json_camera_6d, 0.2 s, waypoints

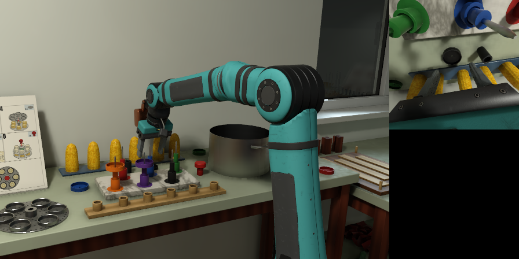R -154 77 1470, -22 84 50, -83 11 -54, 70. Camera 505, 3 -97 -24
{"arm": {"position": [-0.154, 0.077, 1.470], "rotation": [0.506, 0.539, -0.673, -0.834, 0.108, -0.541], "gripper": 0.070}}

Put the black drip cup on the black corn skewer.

{"arm": {"position": [-0.153, 0.082, 1.474], "rotation": [0.509, 0.541, -0.670, -0.833, 0.111, -0.543], "gripper": 0.070}}
